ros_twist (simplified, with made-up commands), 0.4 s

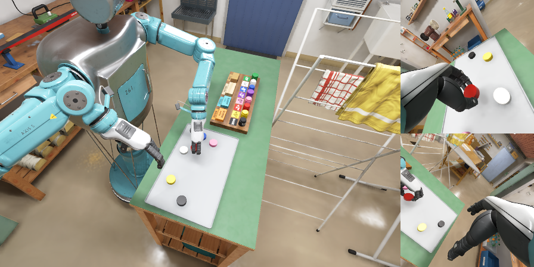R 369 -331 308, 0 0 -100, 100 0 0, 96, tips 15 -12 123, 21 106 124, 4 106 125. L 452 -94 75, 0 0 -100, -40 92 0, 30, tips 15 -25 124, 24 -70 125, 5 -69 125. Base. Camera 602 -576 797, -17 60 -78, 95 32 4

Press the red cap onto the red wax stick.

right_twist: {linear: {x: 0.000, y: 0.000, z: 0.000}, angular: {x: 0.00, y: 0.00, z: 0.00}}
right_gripper: {position: 0.096}
right_thumb: {thumb_x: 0.000, thumb_y: 0.000, thumb_z: 0.000}
right_index: {index_x: 0.000, index_y: 0.000, index_z: 0.000}
right_middle: {middle_x: 0.000, middle_y: 0.000, middle_z: 0.000}
left_twist: {linear: {x: 0.086, y: 0.190, z: 0.063}, angular: {x: -0.01, y: 0.01, z: 0.59}}
left_gripper: {position: 0.015}
left_thumb: {thumb_x: 0.000, thumb_y: 0.000, thumb_z: 0.000}
left_index: {index_x: 0.000, index_y: 0.000, index_z: 0.000}
left_middle: {middle_x: 0.000, middle_y: 0.000, middle_z: 0.000}
cmd_vel: {linear: {x: 0.000, y: 0.000}, angular: {z: 0.000}}
